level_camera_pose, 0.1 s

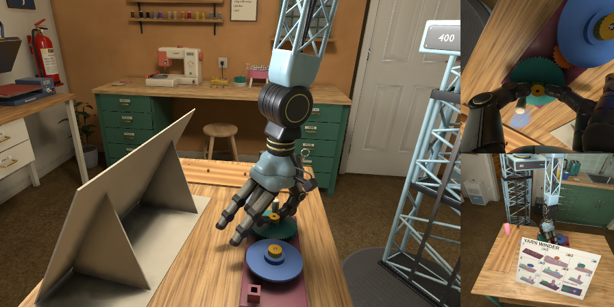R 109 416 561, 0 100 0, -86 0 -51, 22, tips 0 -23 159, 30 124 157, 0 22 161, -30 124 157. Camera 463, 1 40 91, 100 -2 0
R527604390500600500414500449022t500500500i500500500m500500500r500500500

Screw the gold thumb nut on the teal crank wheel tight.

R527604390500600500412500453008t500500497i500494505m500491496r500494505
